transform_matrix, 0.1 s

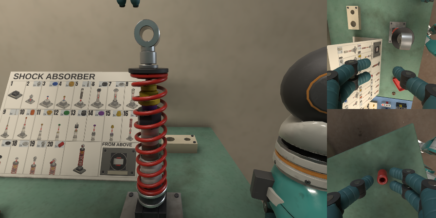R 375 57 35, 1 -1 -100, -90 -44 -1, 24, tips 0 -21 145, 12 20 147, -12 20 146. L 316 301 394, 8 10 -99, -72 -69 -13, 33, tips 0 26 145, 12 -24 146, -12 -24 146. Base. Head 46 17. Camera 173 67 290, 67 69 -29, 72 -70 0
right matrix: 0.438 -0.899 0.012 0.375 -0.899 -0.438 -0.011 0.057 0.015 -0.006 -1.000 0.035; gripper: 0.024; thumb: 0.000 -0.021 0.145; index: 0.012 0.020 0.147; middle: -0.012 0.020 0.146
left matrix: 0.694 -0.716 0.079 0.316 -0.720 -0.687 0.102 0.301 -0.019 -0.127 -0.992 0.394; gripper: 0.033; thumb: 0.000 0.026 0.145; index: 0.012 -0.024 0.146; middle: -0.012 -0.024 0.146
base: 0.000 0.000 0.000
head: 0.802 0.293

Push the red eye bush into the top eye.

right matrix: 0.438 -0.899 0.013 0.375 -0.899 -0.438 -0.010 0.057 0.015 -0.007 -1.000 0.033; gripper: 0.026; thumb: 0.000 -0.022 0.145; index: 0.012 0.021 0.147; middle: -0.012 0.021 0.147
left matrix: 0.694 -0.716 0.079 0.316 -0.720 -0.687 0.102 0.300 -0.019 -0.127 -0.992 0.394; thumb: 0.000 0.026 0.146; index: 0.012 -0.025 0.147; middle: -0.012 -0.025 0.146
head: 0.800 0.294
